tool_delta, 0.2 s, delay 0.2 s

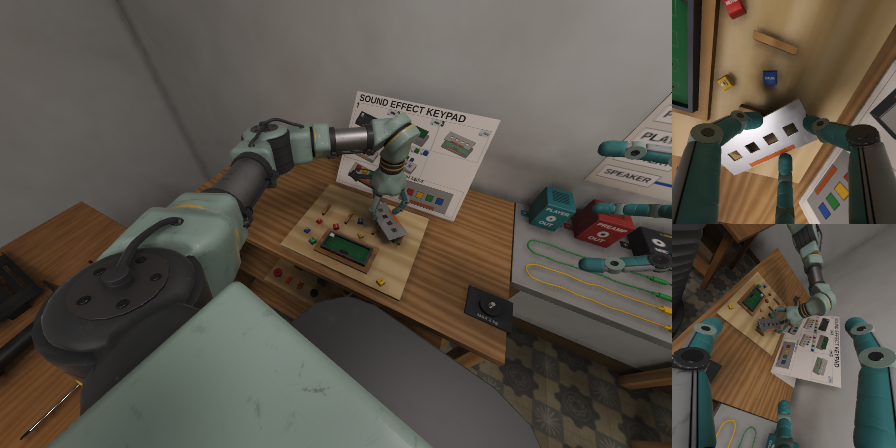R 357 229 219, -66 49 57, 42 -40 82, 142, tips 0 -82 147, 71 41 147, -71 41 147. L 137 510 488, 0 100 0, -36 0 93, 55, tips 0 33 146, 33 -16 146, -33 -17 146. Base. Camera 570, 0 76 65, 100 0 0

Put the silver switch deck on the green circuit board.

R500500500 L539470496501500590485t500499499i492503498m508503498 B500500500
